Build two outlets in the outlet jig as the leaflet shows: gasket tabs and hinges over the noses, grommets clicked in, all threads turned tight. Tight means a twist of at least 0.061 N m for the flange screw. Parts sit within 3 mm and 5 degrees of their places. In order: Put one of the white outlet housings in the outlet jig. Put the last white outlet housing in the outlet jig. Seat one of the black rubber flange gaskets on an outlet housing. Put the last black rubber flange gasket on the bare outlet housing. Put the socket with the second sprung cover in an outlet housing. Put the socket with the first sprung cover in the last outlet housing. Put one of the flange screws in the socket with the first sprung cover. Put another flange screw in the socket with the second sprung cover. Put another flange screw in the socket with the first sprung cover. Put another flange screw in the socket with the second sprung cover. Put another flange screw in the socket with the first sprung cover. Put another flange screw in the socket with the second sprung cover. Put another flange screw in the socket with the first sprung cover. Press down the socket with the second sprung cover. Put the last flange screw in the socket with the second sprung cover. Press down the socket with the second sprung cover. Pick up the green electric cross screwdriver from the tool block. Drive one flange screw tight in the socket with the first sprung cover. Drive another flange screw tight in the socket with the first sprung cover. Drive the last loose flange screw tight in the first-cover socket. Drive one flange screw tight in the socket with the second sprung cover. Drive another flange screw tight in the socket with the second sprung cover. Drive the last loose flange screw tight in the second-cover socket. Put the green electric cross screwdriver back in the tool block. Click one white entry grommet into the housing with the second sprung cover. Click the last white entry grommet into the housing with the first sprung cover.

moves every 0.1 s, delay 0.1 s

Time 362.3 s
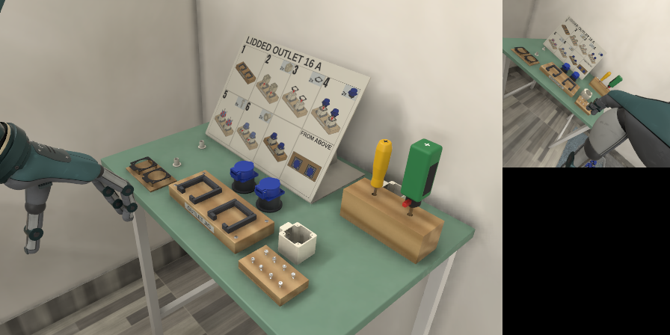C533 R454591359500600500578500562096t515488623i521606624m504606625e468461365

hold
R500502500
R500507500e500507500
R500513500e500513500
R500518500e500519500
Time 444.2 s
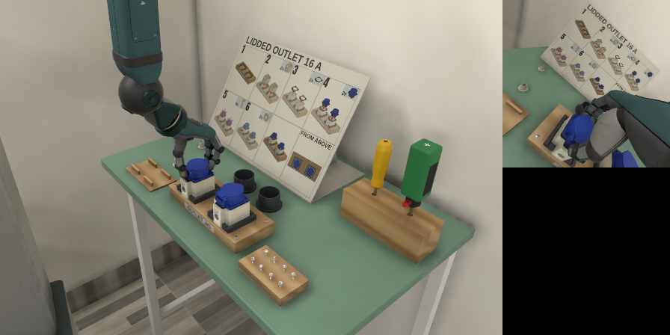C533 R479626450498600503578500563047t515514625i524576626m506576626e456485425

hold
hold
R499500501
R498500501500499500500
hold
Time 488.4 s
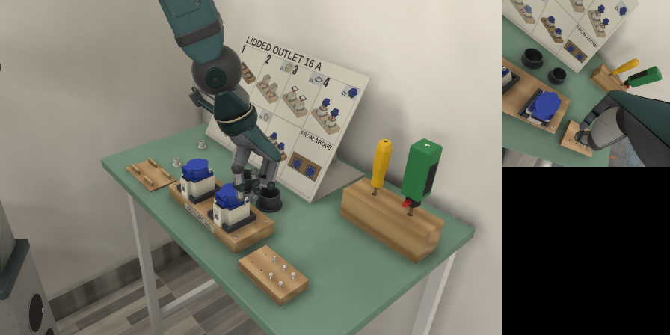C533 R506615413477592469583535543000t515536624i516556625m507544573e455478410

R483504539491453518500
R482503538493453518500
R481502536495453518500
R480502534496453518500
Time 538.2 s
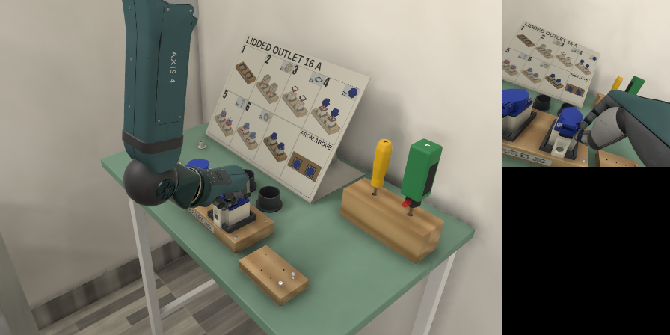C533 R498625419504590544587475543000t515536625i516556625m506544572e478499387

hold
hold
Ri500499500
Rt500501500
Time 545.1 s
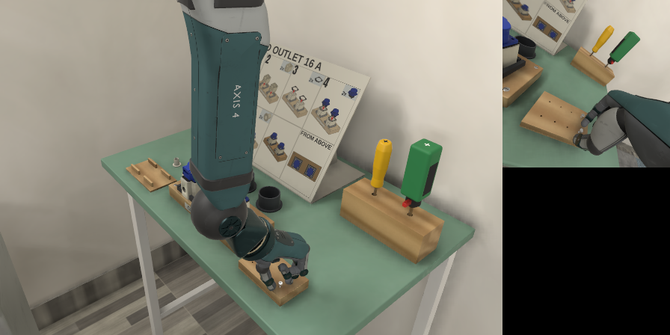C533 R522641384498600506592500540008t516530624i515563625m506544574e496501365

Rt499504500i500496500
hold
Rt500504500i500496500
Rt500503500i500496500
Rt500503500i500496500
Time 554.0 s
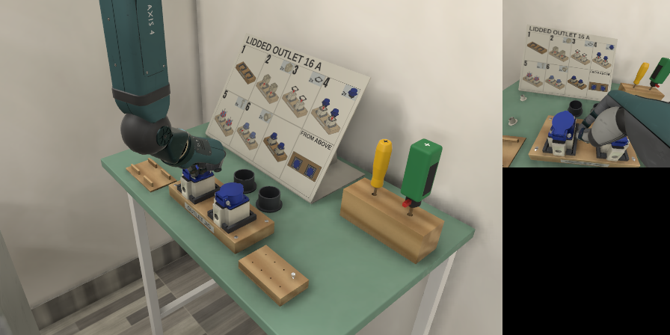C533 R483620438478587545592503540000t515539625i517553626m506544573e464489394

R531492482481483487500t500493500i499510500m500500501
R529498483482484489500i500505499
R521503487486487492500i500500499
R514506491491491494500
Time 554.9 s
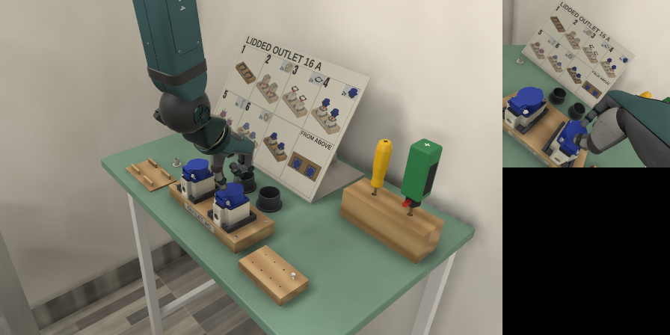C533 R498619427492599510576500566008t515530624i516563626m506544574e471482385

Rt500483500i499518500
Rt500477500i500523500
hold
hold
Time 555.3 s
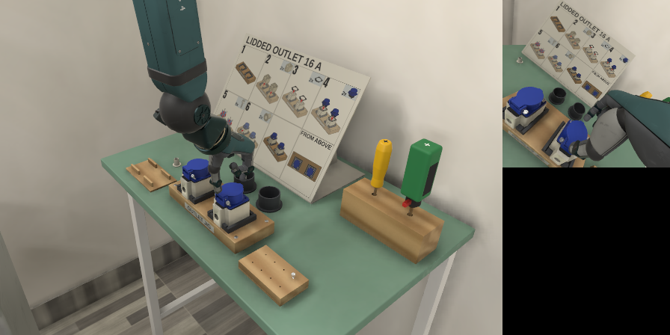C533 R498619428492599510575500566034t515513625i515582626m506544574e471482385

hold
hold
hold
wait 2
R500508500
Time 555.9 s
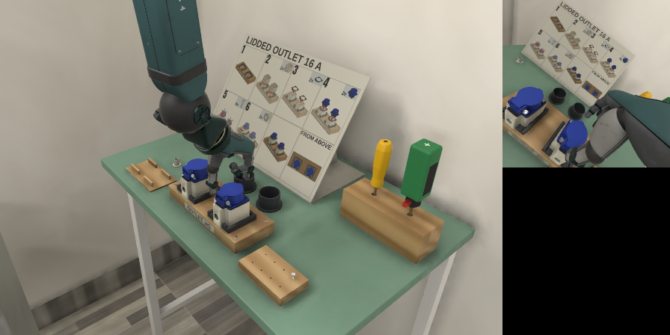C533 R498619428492599510575500566043t515507624i516586626m506544574e471482385

R500515501
R500516501
R500513501
R500507500
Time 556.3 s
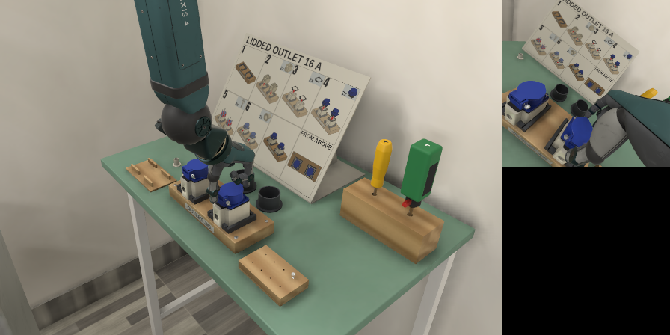C533 R498625428491599510575500566043t515507624i516586626m506544574e472486387

R500502500
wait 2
Rt500505500i500496500
hold
Ri500496500
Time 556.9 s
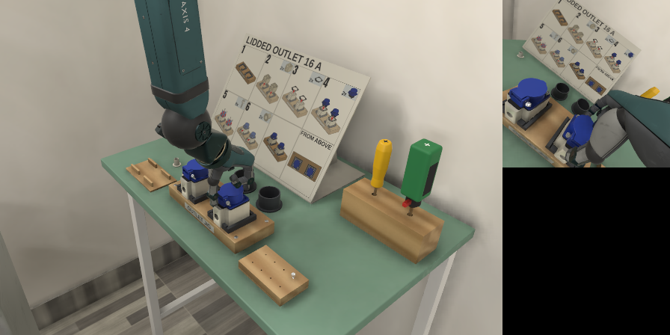C533 R498626428492599510575500566042t515507624i516586626m506544574e472488388

Rt500504500i500495500
hold
Rt500503500i500495500
Rt500503500i499495500
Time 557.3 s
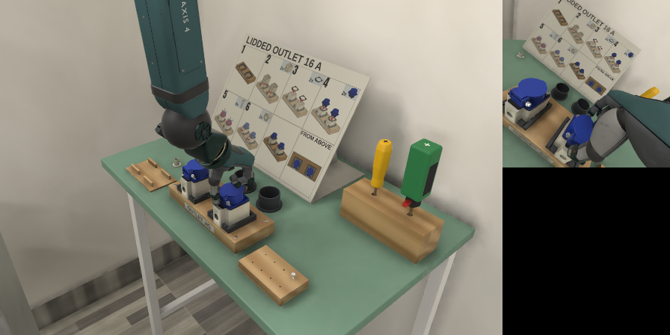C533 R498626428492599510575500566034t515512624i516580626m506544574e473488388

Rt500498500i499495500
Rt500503500i500497500m500500499
Rm500500497
Rt500507499i501497499
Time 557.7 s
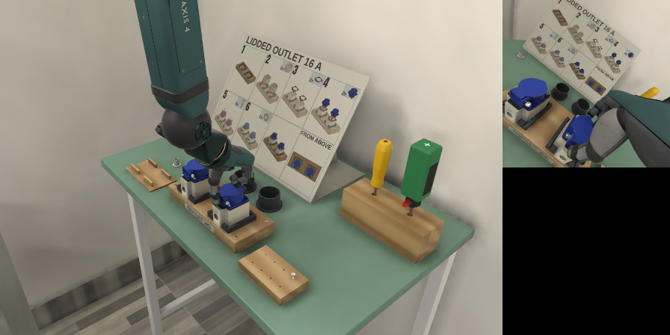C533 R498626428492599510575500566034t515511625i515577626m506544574e473488388

Rm500500497
Ri500496499m500500497
Rt500504500i500495500
Rm500500498
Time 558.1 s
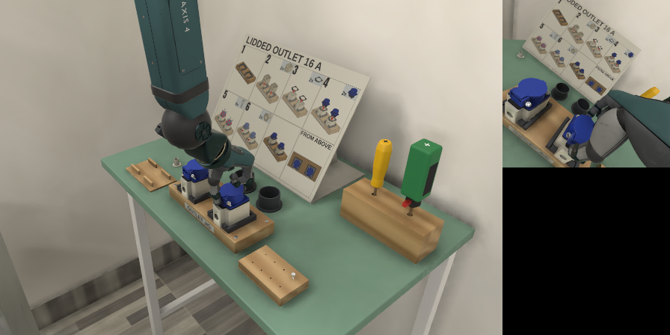C533 R498626428492599510575500566032t515514624i515577625m506544570e472488388

hold
R500500499500501501500
R499500499501502501500
R499499499
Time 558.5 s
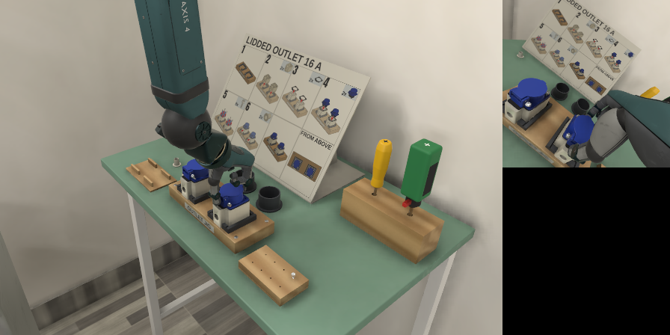C533 R498626428491599510576500565032t515513624i515577626m506544568e473488388

R499500499
R499500499
hold
R499500499
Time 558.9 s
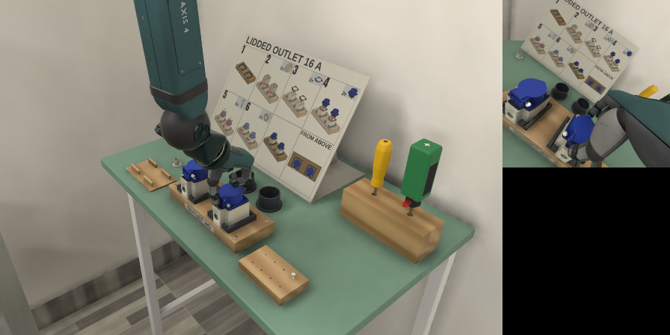C533 R498626427491599511577500564032t515513624i515577626m506544568e473488388

hold
hold
hold
R499500501
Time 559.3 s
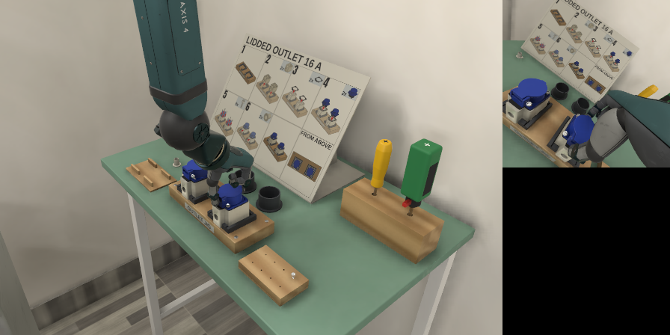C533 R498626427491599511577500564032t515513624i515577626m506544568e473488388

R498500501
hold
R499500501
hold
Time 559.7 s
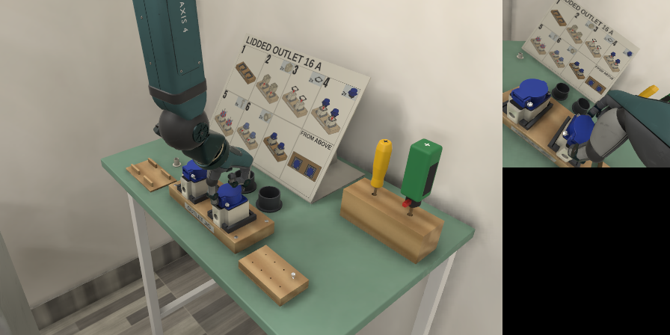C533 R497626427491599511576500564032t515513624i515577626m506544568e472488388

hold
R500500500
hold
R501500500
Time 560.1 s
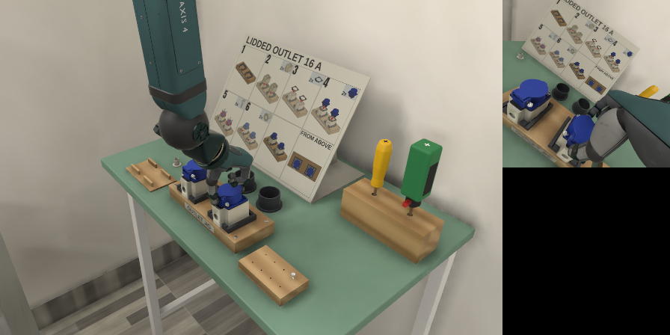C533 R497626428491599511576500564032t515513624i515577626m506544568e472488388

hold
R501500500
hold
hold
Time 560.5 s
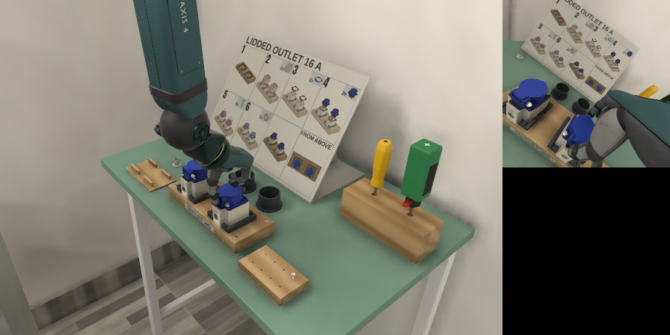C533 R498626428491599511577500564032t515513624i515577626m506544568e472488388

R501500500
R502500500
hold
hold
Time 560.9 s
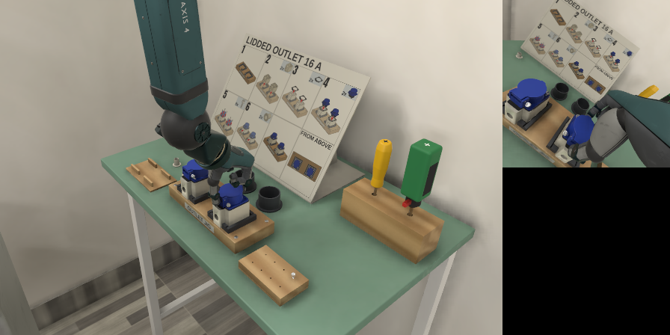C533 R498626428491599511577500564032t515513624i515577626m506544568e473488388

hold
hold
hold
R499500499
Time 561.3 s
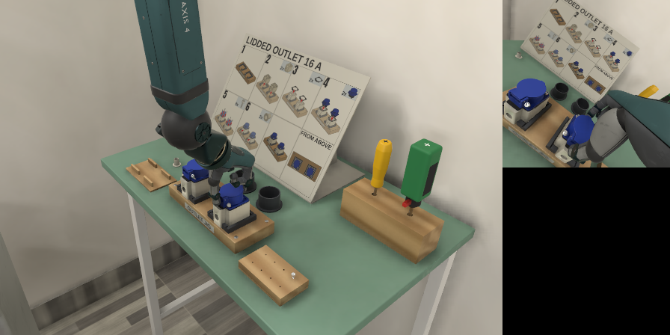C533 R498626428491599511577500564032t515513624i515577626m506544568e473488387

hold
R499500500
hold
hold
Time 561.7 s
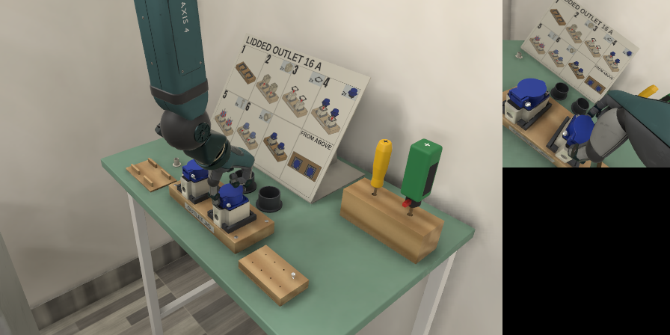C533 R498626427491599511577500564032t515513624i515577626m506544568e473488387

R499500500t499505500
R499500501
hold
hold
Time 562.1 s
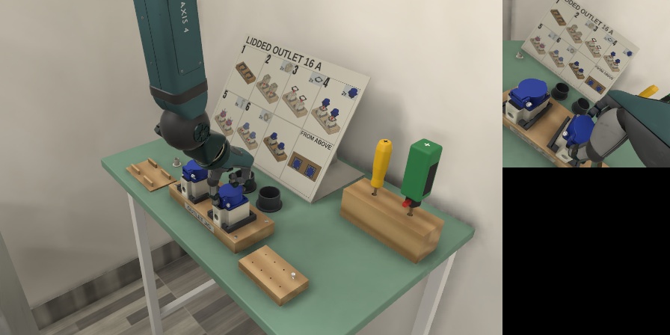C533 R498626428491599511577500564032t514513625i515577626m506544568e472488388

hold
Rt500502500i500498500
Rt501500500i500499500
Rt500498500i500502500
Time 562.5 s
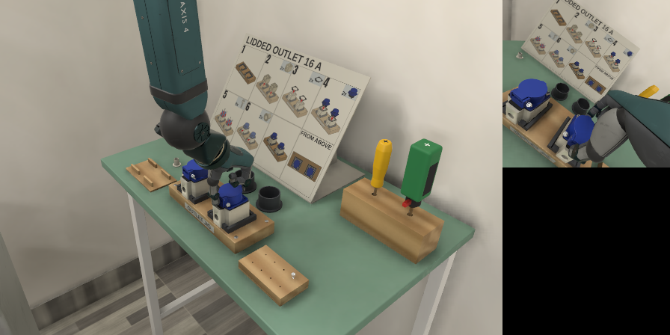C533 R498626428491599511576500564032t514513625i515577626m506544568e472488388

Rt500496500i500504500
Rt500494500i500508500m500500502
Rt501496500i500506500m500500504
Rt501499500m500500504
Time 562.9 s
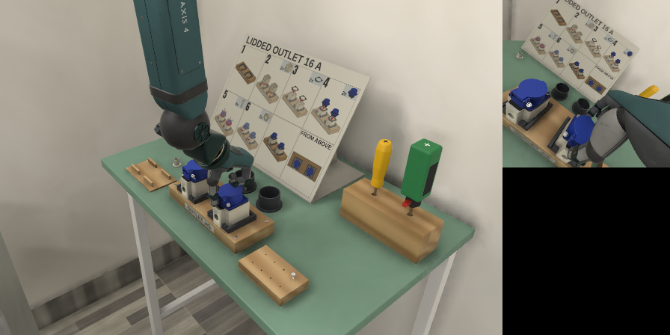C533 R498626428491599511576500564038t514509625i515581626m506544569e472488388

Rt501501500m500500503
Rm500500502
hold
R500495500m500500501
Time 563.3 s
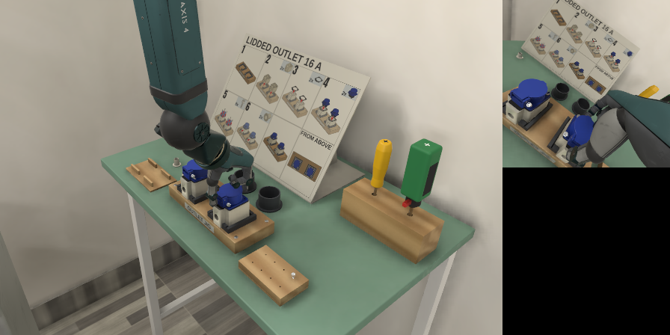C533 R498626428491599511576500564041t515508625i515585626m506544573e472488388

R500487499
R500484499
R501485499
R501489500
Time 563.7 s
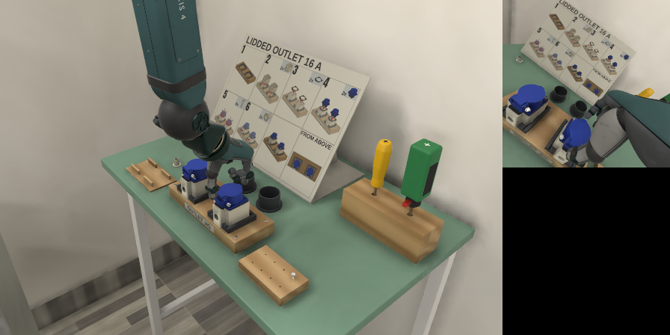C533 R498621427491599511577500564041t515508625i515585626m506544574e471484386

hold
hold
hold
R492495503496491496500t500510500i500489500
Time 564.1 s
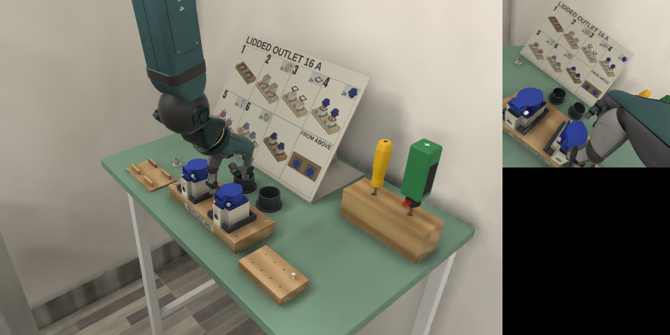C533 R498619427491599511577500564041t515508625i515585626m506544574e471482385

R483491506493482492500t500511500
R476494508491476490500t500510500i500489500
R475501509491474489500t500509500i500486500
R482511507494481491500t500509500i500487500
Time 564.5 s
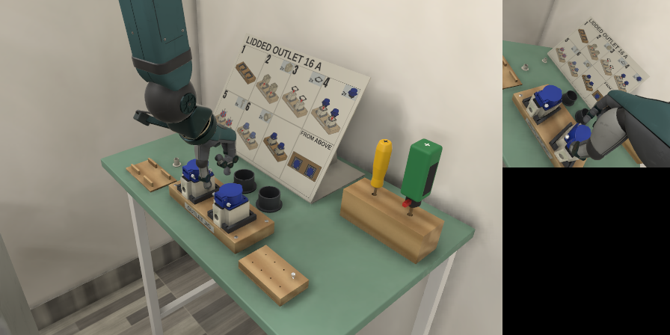C533 R491617429502600499555499583025t515519625i515573626m506544574e466479387

R490518504497489495500t500510500i500492500
R496518501t501503499i501493498
R500515499499499500500t502515495i503483494m500500498
R501508499t501504499i501495499m499500500
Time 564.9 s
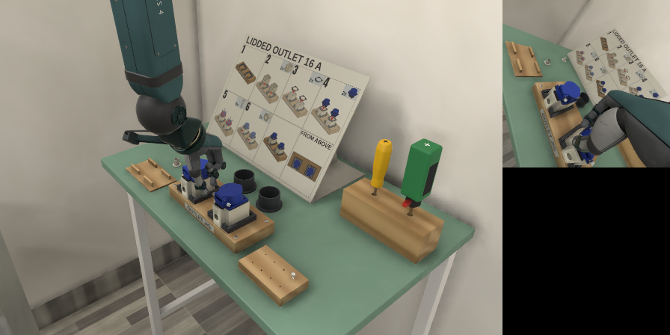C533 R488624430510599495542500591009t515528624i516561625m506544574e465484391

R500502500t501515496i502488496m500500498
Rt502522491i504482490m500500497
Rt499497502i499509502m500500501
Ri498512504
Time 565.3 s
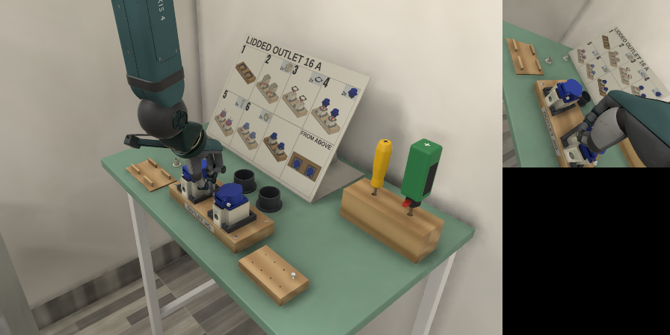C533 R488625430510599495542500591000t516540621i517549621m506544571e465486392

R502501499t499492503i498512504
R503502498
hold
R501500499501500500500
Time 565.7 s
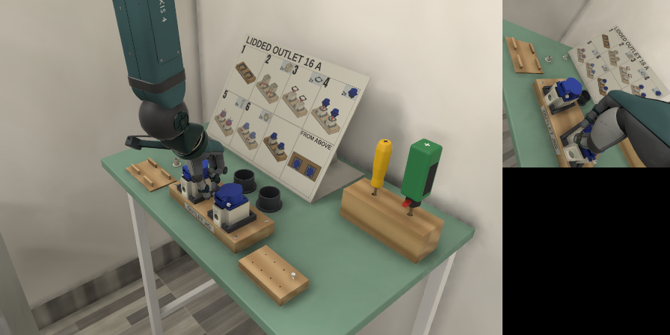C533 R488626430510599495542501591005t515532624i516561625m506544574e466486392

hold
R500500500500500500500
Rt500505500i500495500
hold
Rt500505500i500495500
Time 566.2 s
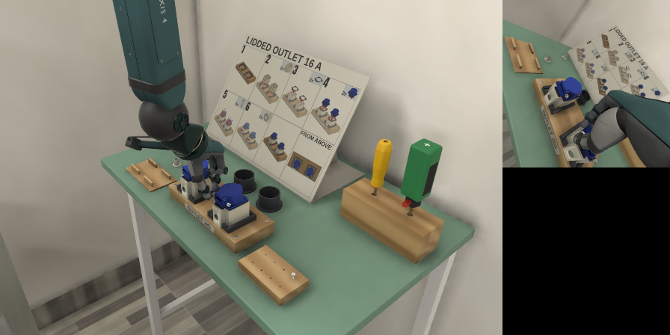C533 R489626430510599495543500590005t515532624i515561626m506544574e466486392

Rt500505500i501495500
Rt500504500i501495500
Rt500504500i501495500
Rt500503500
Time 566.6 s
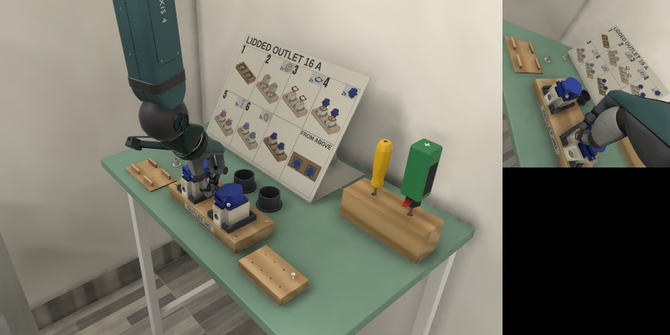C533 R489626430510599495543500590000t515539625i516555626m506544574e466486392

Ri500497499
Rt500502499i500497499m500500499
Ri500497499
hold
Rm500500499
hold
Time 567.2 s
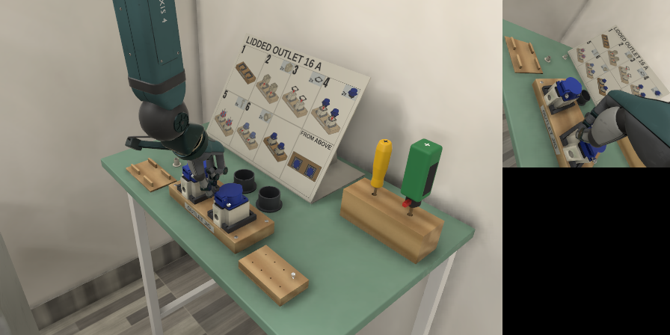C533 R489626430510599495543500590000t515540624i516552626m506544573e466486392

R501501500
R501501501
R502500501
R502499500
R503499499
